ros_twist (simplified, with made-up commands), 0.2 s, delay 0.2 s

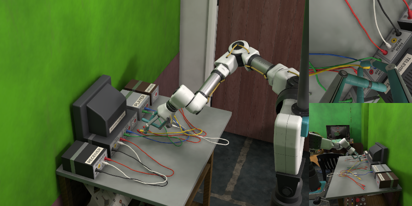R 686 -116 71, 58 3 -81, 81 5 58, 34, tips 0 53 154, 8 1 199, -8 3 199. Base. Camera -83 1517 1454, 34 -76 -56, -92 -40 -1

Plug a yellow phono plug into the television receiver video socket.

twist: {linear: {x: 0.062, y: 0.188, z: -0.024}, angular: {x: 0.00, y: 0.00, z: -0.04}}
gripper: {position: 0.019}
thumb: {thumb_x: 0.000, thumb_y: 0.000, thumb_z: 0.000}
index: {index_x: 0.000, index_y: 0.000, index_z: 0.000}
middle: {middle_x: 0.000, middle_y: 0.000, middle_z: 0.000}
cmd_vel: {linear: {x: 0.000, y: 0.000}, angular: {z: 0.00}}
